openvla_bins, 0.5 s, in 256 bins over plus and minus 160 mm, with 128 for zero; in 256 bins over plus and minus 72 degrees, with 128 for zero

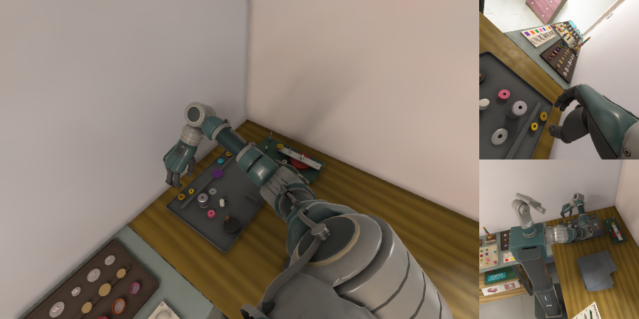R -185 63 712, -12 63 77, -57 59 -57, 35, tips 15 22 125, 24 72 125, 6 72 125, -10 40 66, -22 39 60. Base. Head -46 48. Camera 683, 0 -67 -75

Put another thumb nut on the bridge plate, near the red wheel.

112 152 140 128 117 115 93 128 128 128 128 128 128 128 128 128 128 128 128 128 128 128 128 128 128 128 128
